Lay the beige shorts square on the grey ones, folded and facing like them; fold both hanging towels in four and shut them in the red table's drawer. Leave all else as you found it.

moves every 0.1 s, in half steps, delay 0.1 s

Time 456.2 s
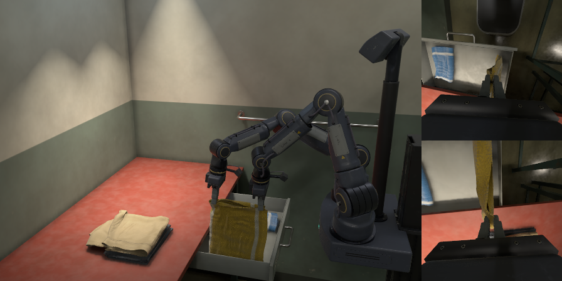C519 R501698632489599498473495404008e576620669 L548697618505598517473517405007e601585598

R519516559 L520518560
R517514560 L520518558
R516514558 L520516558
R518516557 L520518558
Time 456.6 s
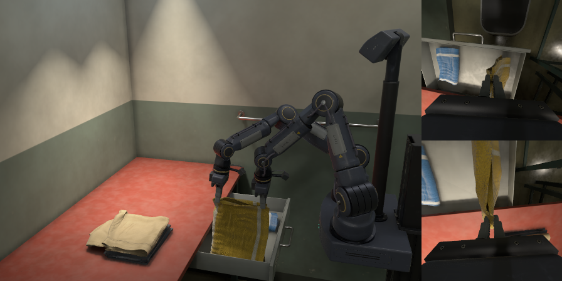C519 R505701644488599498473495404008e579618679 L551701630504599517473517405007e603589606

R517520555 L519522556
R517524555 L518524554
R516528551 L519530551
R513530546 L516532546e500528539
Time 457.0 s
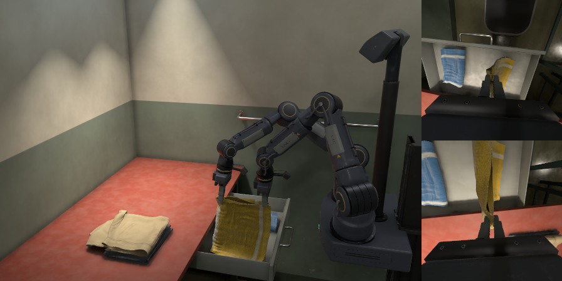C519 R508707656488599498473495404008e582618687 L554706642504599517473517405007e604593613

R512528535 L514530538e500526535
R508522525 L511522526e497520523
R504512511 L507512512e496512512
hold
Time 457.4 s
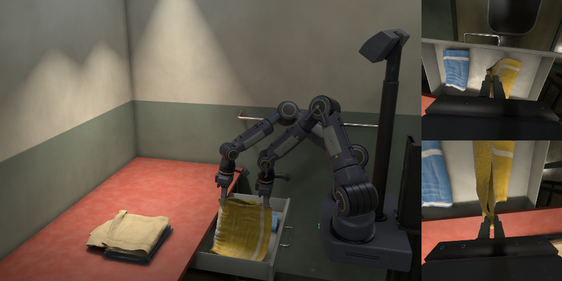C519 R510712663488599498473495404008e582619690 L557712649504599517473517405007e604597619

L503500498
hold
hold
hold
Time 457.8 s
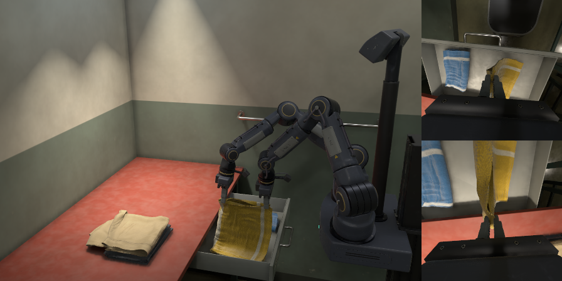C519 R510713663489599498473495404008e582619690 L557712649504598517473517405007e604597619

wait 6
R503504510 L504506507
R508514521501500502500 L508516516501500502500
R511528533500500504500 L511528526500500504500
R513536541500500504500 L512536532501500506500
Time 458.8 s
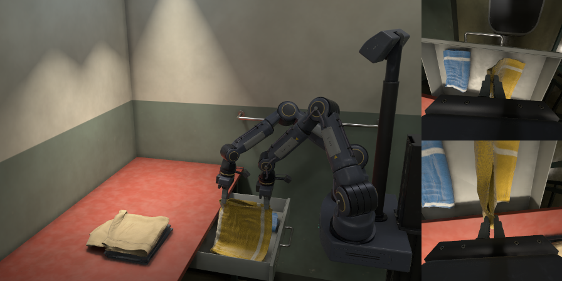C519 R511716667487599498473495404008e583619693 L558716653503598517473517405007e604599621

R514542543502500503500 L512544535
R512546539502500503500e499522526 L512546535502500503500
R510550536 L509550534
R506554534 L508554533501500502500
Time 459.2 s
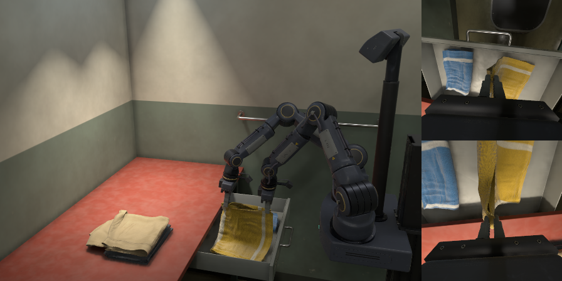C519 R514726676486599499473495404008e583623698 L559726660500598518473517405007e603606628

R503556521505500504500 L505558520502500503500
R501558506508500505500 L502558503501500506500e480536521
R496548489509500507500 L497552483502500508500e473526509
R493540476509502507500 L492544467502500508500
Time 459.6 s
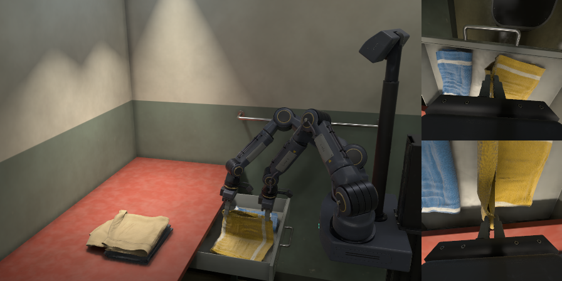C519 R514738678483598502473498404008e580629696 L559738662496598519472517406007e599613632

R487532459 L486534450
R482524443503500501500 L484526442
R480524440 L482524439
R482526439 L483526440
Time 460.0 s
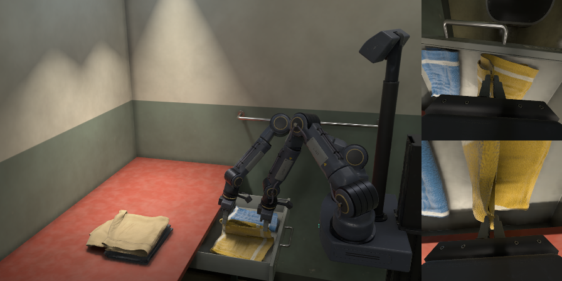C519 R510745668482598505472500404008e574634687 L556744651494598519472517406007e585614626

R483528445 L485528444
R485528448 L487530447
R489526458 L489526458
R491518470 L493520469
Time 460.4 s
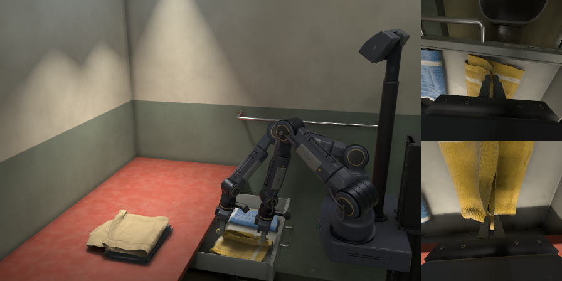C519 R507751657482598505472500404008e570640679 L552751641494598519472517406007e570617616

R496508486 L500510484
hold
hold
L502498499
